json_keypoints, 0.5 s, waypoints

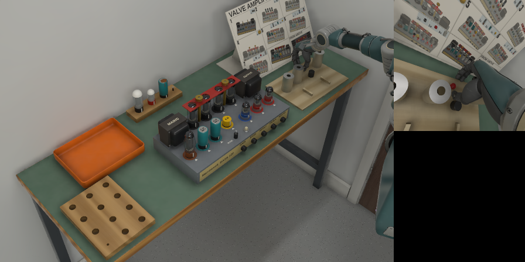R 429 -768 43, -1 -1 -100, 74 -67 0, 33, tips 15 23 124, 23 71 125, 6 71 125, -10 40 66, -21 39 60. Base. Camera 267 808 1175, 26 -66 -70, -93 -36 0
{"arm": {"points": [430.2, -766.1, 162.7, 408.7, -749.9, 42.7, 448.4, -785.7, 42.7], "thumb": [15.1, 22.6, 124.3], "index": [23.5, 70.9, 125.2], "middle": [6.4, 71.2, 125.2], "ring": [-9.7, 40.3, 65.6], "little": [-20.8, 38.7, 59.7]}, "base": [0.0, 0.0, 0.000]}

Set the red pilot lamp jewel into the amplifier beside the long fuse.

{"arm": {"points": [429.3, -765.5, 147.1, 412.0, -751.2, 27.2, 444.3, -780.3, 26.9], "thumb": [15.1, 27.6, 124.3], "index": [23.5, 66.9, 125.2], "middle": [6.4, 66.2, 125.2], "ring": [-9.8, 40.3, 65.8], "little": [-21.3, 38.7, 60.0]}}
